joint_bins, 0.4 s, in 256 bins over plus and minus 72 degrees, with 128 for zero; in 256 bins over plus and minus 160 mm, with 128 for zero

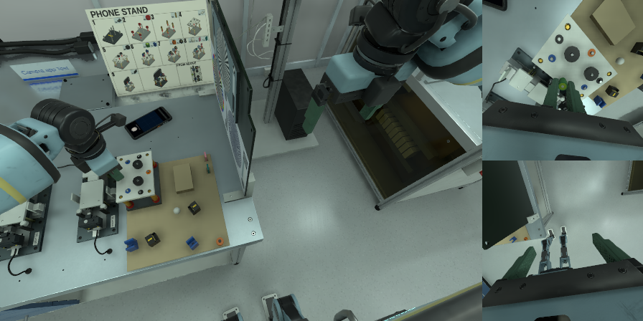R joints 108 39 -64 111 -75 115 -104, 393 -179 348, 0 0 -100, 0 -100 0, 110. L joints 105 44 -102 83 92 -79 -24, 538 296 115, 0 0 -100, -89 -45 0, 17. Torso joints 492. Base. Camera 195 80 655, 46 -18 -87, -30 -95 4

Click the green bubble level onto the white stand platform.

128 128 128 128 128 128 128 255 125 127 128 127 127 130 128 21 128 128 128 128
